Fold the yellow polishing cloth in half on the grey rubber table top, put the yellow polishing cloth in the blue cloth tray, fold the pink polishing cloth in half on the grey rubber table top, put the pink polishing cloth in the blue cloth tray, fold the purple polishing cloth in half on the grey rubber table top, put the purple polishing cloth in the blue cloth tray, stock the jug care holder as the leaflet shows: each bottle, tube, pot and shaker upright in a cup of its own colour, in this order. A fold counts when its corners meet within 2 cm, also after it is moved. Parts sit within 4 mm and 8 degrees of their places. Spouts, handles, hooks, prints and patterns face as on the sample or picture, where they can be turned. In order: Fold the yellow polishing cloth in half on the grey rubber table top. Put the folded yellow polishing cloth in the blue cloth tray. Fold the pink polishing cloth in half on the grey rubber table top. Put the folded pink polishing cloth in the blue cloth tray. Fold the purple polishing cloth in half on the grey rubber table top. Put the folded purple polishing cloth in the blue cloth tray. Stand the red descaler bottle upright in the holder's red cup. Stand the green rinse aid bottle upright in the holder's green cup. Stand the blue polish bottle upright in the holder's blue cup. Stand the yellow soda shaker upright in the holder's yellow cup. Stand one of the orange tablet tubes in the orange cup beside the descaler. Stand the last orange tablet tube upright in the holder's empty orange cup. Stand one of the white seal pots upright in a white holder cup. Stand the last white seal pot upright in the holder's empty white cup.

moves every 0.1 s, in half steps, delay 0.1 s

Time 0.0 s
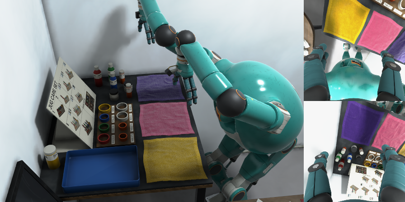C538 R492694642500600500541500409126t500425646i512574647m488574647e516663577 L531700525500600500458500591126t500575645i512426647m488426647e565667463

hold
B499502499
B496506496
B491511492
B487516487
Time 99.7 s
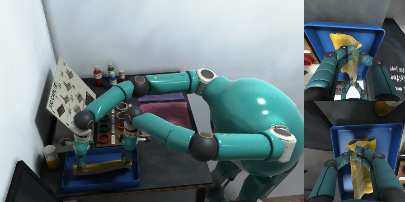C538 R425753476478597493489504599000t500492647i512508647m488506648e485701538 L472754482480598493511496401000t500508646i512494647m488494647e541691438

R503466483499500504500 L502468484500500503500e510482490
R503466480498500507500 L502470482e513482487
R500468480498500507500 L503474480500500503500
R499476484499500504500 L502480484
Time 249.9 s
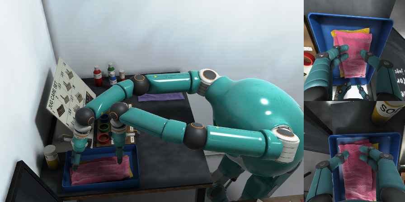C538 R420756480472595484487513598025t500479645i512520646m488520646e485706546 L464755487493599492512493401027t500523646i512479646m488478646e537701460

R498512513499498499500 L485518522490500513500
R500514511 L490520521490500510500
R500516511 L494524520490498510500
R498524513 L497528517
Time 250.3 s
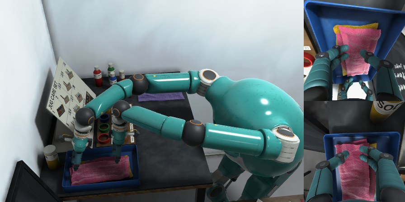C538 R420759483473595483486514598025t500479645i512520646m488520646e484707550 L461760492484597483514486402027t500523646i512479646m488478646e536703466

R497530511 L498532513
R498530510 L498530510
R500524506 L499524504
R500512503 L500512503
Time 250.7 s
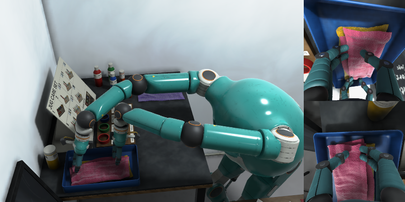C538 R419765485473595483486514598025t500479645i512520646m488520646e483710553 L460766494483597483514485402027t500523646i512479646m488478646e536706468

hold
R500500500
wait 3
L499504499
L499506499
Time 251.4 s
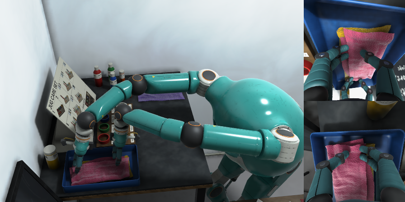C538 R419766485473595483486513598025t500479645i512520646m488520646e483710553 L461767494483597483514485402027t500523646i512479646m488478646e536706468

L499506499
L499506499
L499508499
L499508499
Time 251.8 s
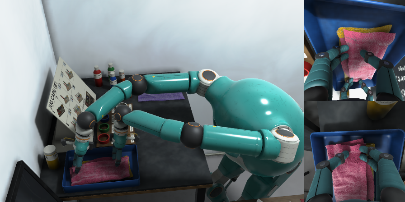C538 R419766485473595483486513598025t500479645i512520646m488520646e483710553 L460768494483597483514485402027t500523646i512479646m488478646e536707468

hold
Li500499501
hold
L500506497
Li500498502
hold
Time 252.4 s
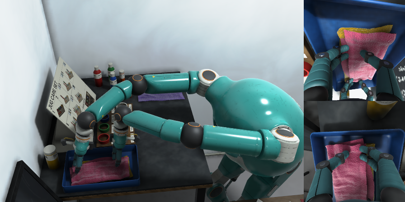C538 R419766485473595483486513598025t500479645i512520646m488520646e483710553 L460768494483597483514486402027t500523646i512479646m488478646e536707468

hold
R500502500 L499508499
R500504500
R499504499 L500506500i500497501
R499504499
R499504499
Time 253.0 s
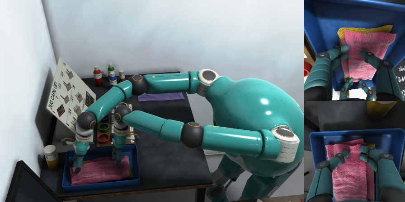C538 R419766485473595483486513598025t500479645i512520646m488520646e483711553 L460768494483597483514486402027t500523646i512480646m488478646e536707468

Rm500499500
hold
Li500496502
L499508499
R496502499m500500501
R494502497
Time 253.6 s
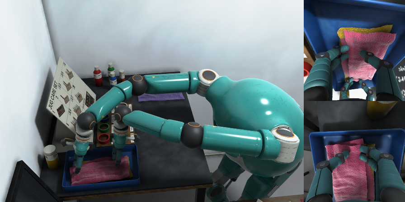C538 R419766485473595483485513598024t500479645i512520646m488519646e483711552 L460768494483597483514486402027t500523646i512479646m488478646e536707468

R494502497 Li500495502
R493502498
R492502497m500501500
R492500497
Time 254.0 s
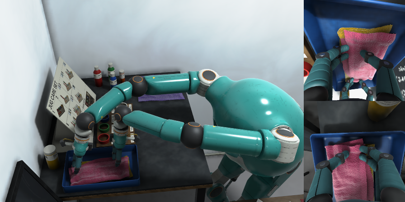C538 R418766485473595483486513598024t500479645i512520646m488519647e483711551 L460768494483597483514486402027t500523646i512479646m488478646e536707468

R493500498m500502500
R493502498 Li500494502
R493502498
R494502497m500502501
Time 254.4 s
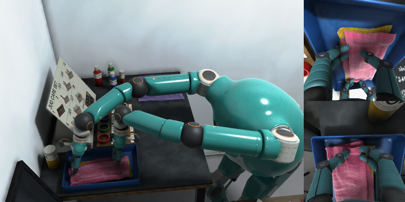C538 R417766484473595483486513598024t500479645i512520646m488520646e483711549 L460768494483597483514486402027t500523646i512479646m488478646e536707468

R494500497
Li500494502
L500506500
hold
L500508500
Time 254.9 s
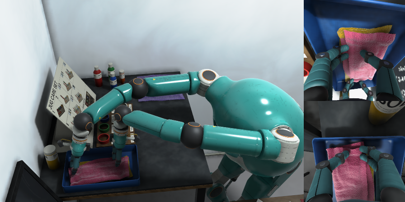C538 R416766484473595483486513598025t500479645i512520646m488521647e484712548 L460768494483597483514486402027t500523646i512479646m488478646e536707468

Rm500499500 Li500493502
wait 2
L500504500499500501500
L500500500499502504500
L499498501499502504500
L497496503499500504500
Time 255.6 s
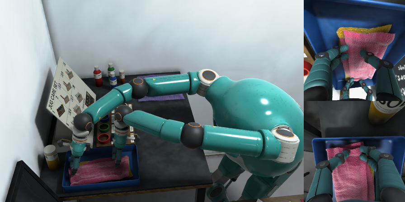C538 R416766484473595483486513598025t500479645i512520646m488520647e484712548 L460768494481597483514485402028t500523646i512477647m488478646e536706466

L494498503500500506500
L490498501i500497501
L486500500500500503500i500499500
Rm500500499 L484504501
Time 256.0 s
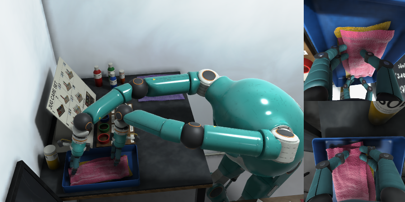C538 R416766484473595483486513598024t500479645i512520646m488520647e484712548 L458767494478596483514486402029t500523646i512474648m488478646e536706466

R500502500 L486506500i500502499
L493510501
Rm500501500 Li500502500
hold
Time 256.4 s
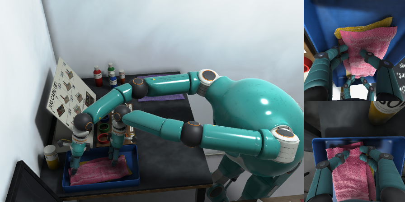C538 R416766484473595483486513598024t500479645i512520646m488520646e484712548 L456768495477596483514486402028t500523646i512477647m488478646e536708470

Li500501500
Rm500501501 Li500501500
L500504497
Li500501501
hold
L499506499
hold
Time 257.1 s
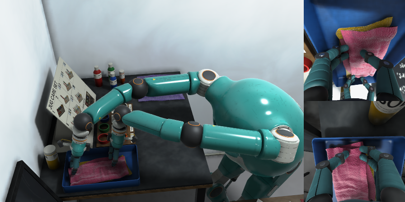C538 R416766484473595483486513598024t500479645i512520646m488520646e484712548 L456768494477596483514486402027t500523646i512479647m488478646e536708470

hold
L501504499
hold
L500506497
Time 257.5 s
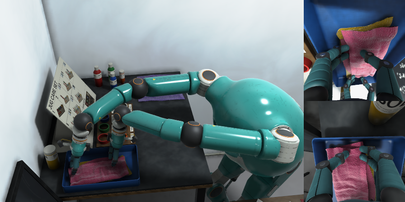C538 R416766484473595483486513598024t500479645i512520646m488520646e484712548 L456768494477596483514486402026t500523646i512480647m488478646e536708470

Rm500501501 Li500498500
hold
Li500498501
Li500498501
L500504500
L500500500
L500498500i500497501
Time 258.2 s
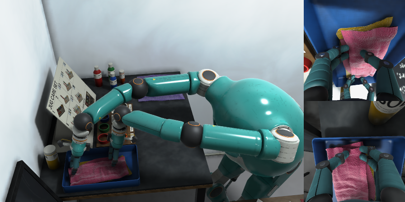C538 R416766484473595483486513598024t500479645i512520646m488520647e484712548 L456768494477596483514486402027t500523646i512479646m488478646e536708470

Rm500501500 L500494500
L501490501
L499490501i500498501
L499490501i500501500
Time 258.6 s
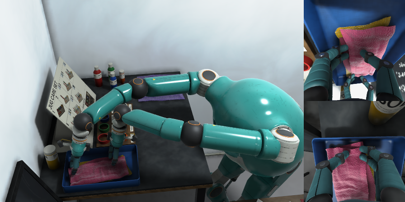C538 R416766484473595483486513598024t500479645i512520646m488520647e484712548 L456766494478596483514486402028t500523646i512477647m488478646e536707470

hold
Rm500502500
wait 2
L496498499499500501500
L490498498499500504500
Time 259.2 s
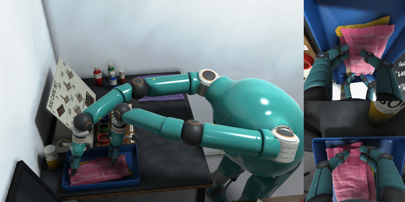C538 R416766484473595483486513598025t500479645i512520646m488520646e484712548 L456766495477596483514486402027t500523646i512478647m488478646e536707471

L487496498500500506500
L486496500498500507500
L487496498498500507500
L489498500
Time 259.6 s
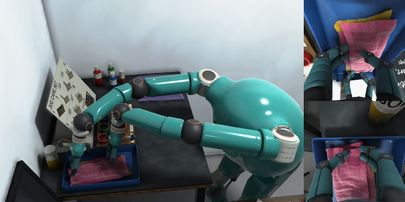C538 R416766484473595483486513598025t500479645i512520646m488520646e484712548 L454765494474595482515485402027t500523646i512478647m488478646e536707472

L493498498500500503500
Rm500501501
hold
hold
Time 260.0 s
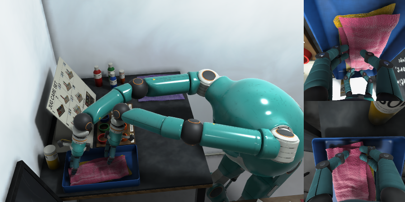C538 R416766484473595483486513598025t500479645i512520646m488520646e484712548 L452764494472594481515485402027t500523646i512478647m488478646e536707472

hold
hold
R500502500
hold
hold
hold
R500504500
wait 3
L499504501
